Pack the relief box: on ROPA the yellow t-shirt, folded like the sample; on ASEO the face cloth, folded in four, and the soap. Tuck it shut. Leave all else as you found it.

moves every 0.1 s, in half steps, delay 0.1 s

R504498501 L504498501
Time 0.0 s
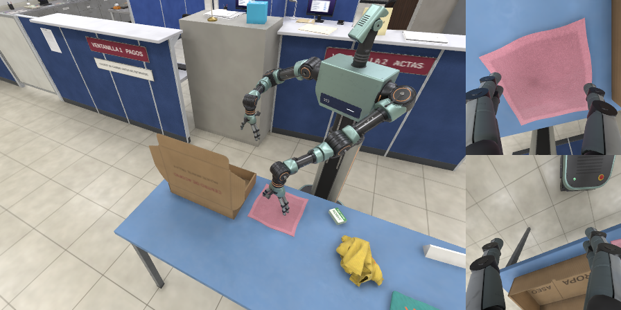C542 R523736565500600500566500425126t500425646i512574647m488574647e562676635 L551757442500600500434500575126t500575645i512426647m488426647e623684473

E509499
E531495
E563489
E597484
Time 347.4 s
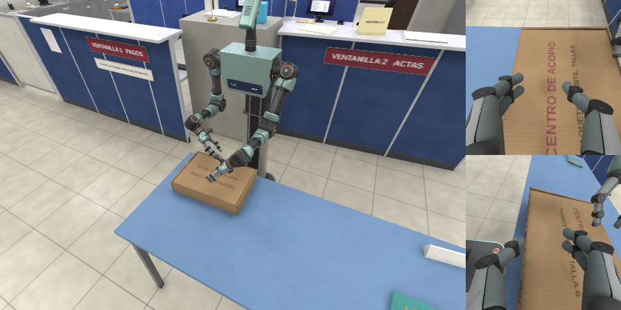C542 R470741528563559450460469414070t500457647i512542649m488544648e470718627 L470740479436573522541508591071t500544647i512457648m488457648e546704535

R454460508505506513500 L554464492490498494500t500506499
R454464508504506512500 L557466493490500494500
R454468508504504512500t500499500 L557470493490500494500
R453468509504504512500 L559470492490498494500
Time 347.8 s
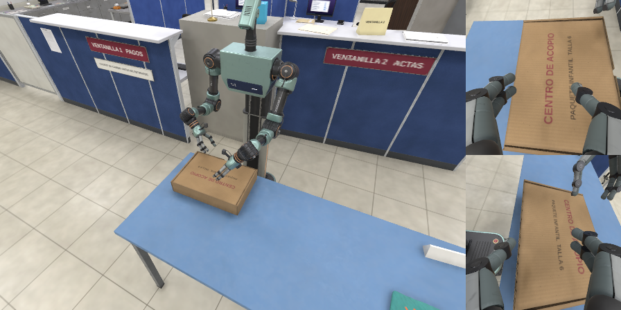C542 R460734529555566449459468414089t500446645i512552647m488553647e461717628 L482733477440578516541513590089t500554645i512448647m488448647e552707536

R453470509504506512500 L558474495492498493500
R450472508504506512500 L558474495492500493500
R449472506505506513500 L560474494490500494500
R447472507506508517500 L561474496486498491500
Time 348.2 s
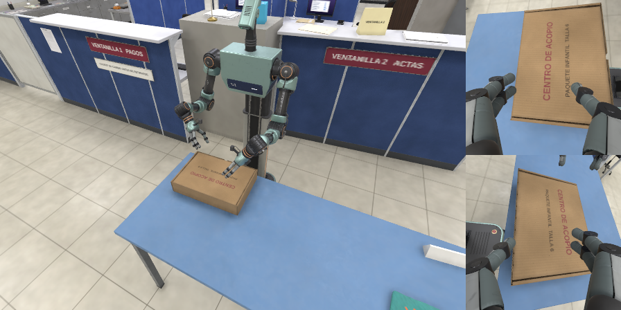C542 R449728530547572449459467415090t500446645i512553647m488553647e449715629 L494727475443582510540517590089t500554645i512448647m488448647e560709536

R447474507507508519500 L562474498484498490500
R447474507506508521500 L560476499484498490500
R443474507506510521500 L562476498483498489500
R445476506508510520500 L561478500483498489500
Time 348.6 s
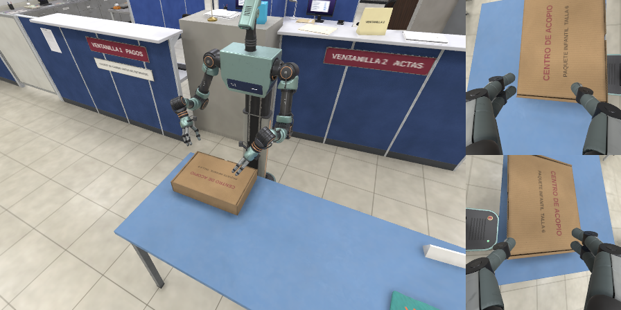C542 R437722531533581451459465416090t500446645i512553647m488553647e439712628 L507723474449586499540525588089t500554645i512448647m488448647e570710536

R445478506508510520500 L562480502483498489500
R445480506506510521500 L562482502486498489500
R442482505506510521500 L564480501484498490500
R440484506508508520500 L564482503483498489500
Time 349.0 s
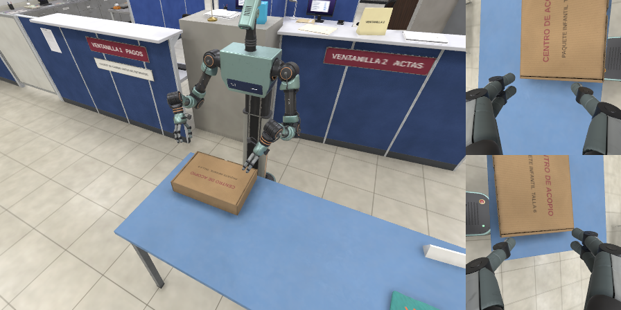C542 R424718532517587453458464417090t500446645i512553647m488553647e432709626 L521719474456589488541532585089t500554645i512448647m488448647e582710536

R444484504507508519500 L558486504486498489500
R466490504504506512500 L535492502490498494500
L514496502
R499500503501500502500
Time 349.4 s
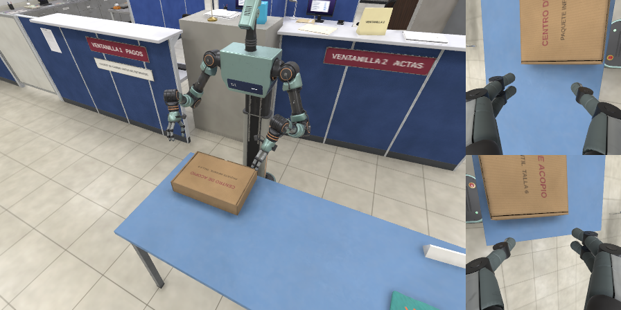C542 R415716533505590457458463417090t500446645i512553647m488553647e427706624 L531716474462590478542538582089t500554645i512448647m488448647e596707537

hold
R501498502
hold
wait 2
L500498504
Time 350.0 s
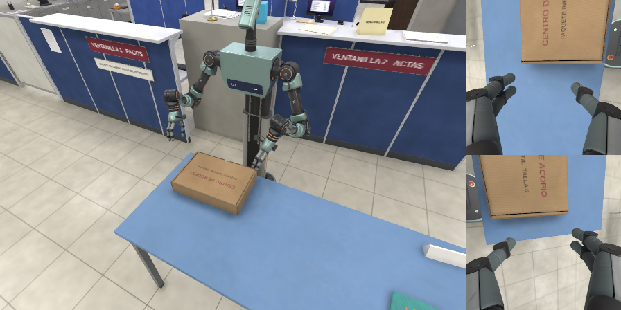C542 R414716533505590457458463417090t500446645i512553647m488553647e427706623 L530716474462590478542538582089t500554645i512448647m488448647e596707537

hold
hold
hold
hold
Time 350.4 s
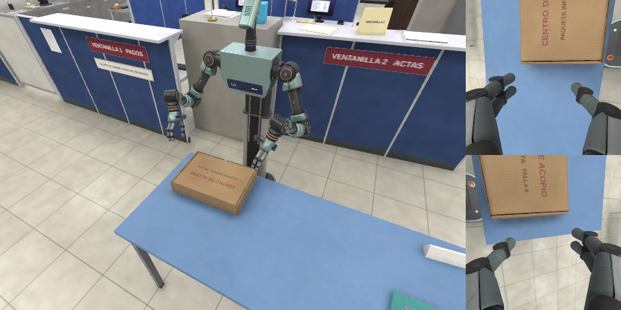C542 R414716533505590457458463417090t500446645i512553647m488553647e427706623 L530716474462590478542538583089t500554645i512448647m488448647e596707537

hold
hold
hold
hold
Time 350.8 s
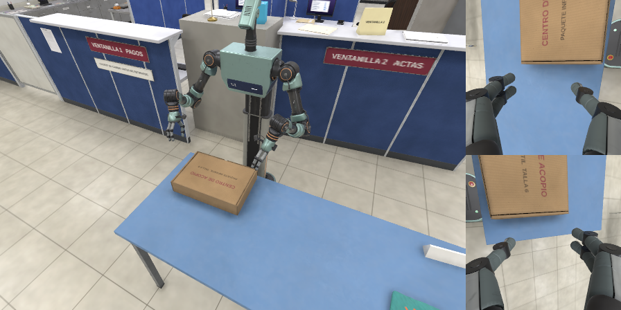C542 R414716533505590457458463417090t500446645i512553647m488553647e427706623 L530716474462590478542538583089t500554645i512448647m488448647e596707537

hold
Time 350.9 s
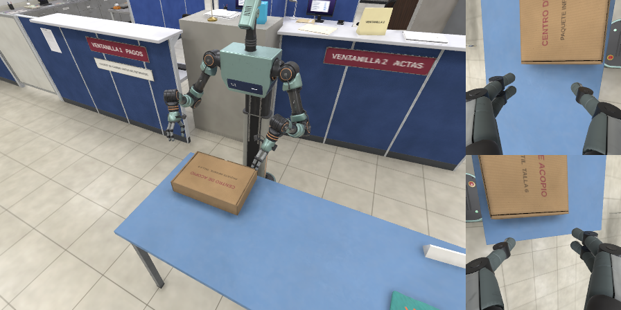C542 R414716533505590457458463417090t500446645i512553647m488553647e427706623 L530716474462590478542538583089t500554645i512448647m488448647e596707537

hold
hold
hold
hold
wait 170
done
